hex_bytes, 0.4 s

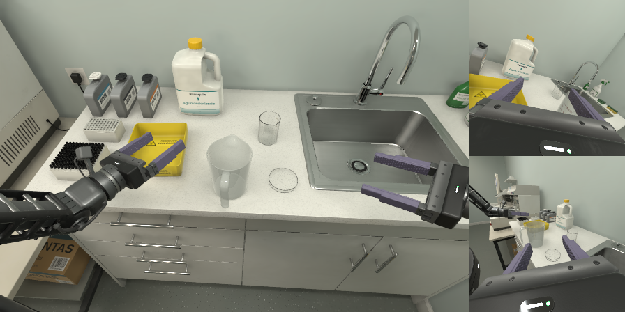R 291 419 342, -80 21 57, 52 -23 82, 73. L -183 460 482, 55 7 84, 82 -24 -52, 110. Camera 634, 0 73 68, 100 0 0

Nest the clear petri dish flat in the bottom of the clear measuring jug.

8CA8F7C5F7D45C18FF7DF7FF7FC804800800800000
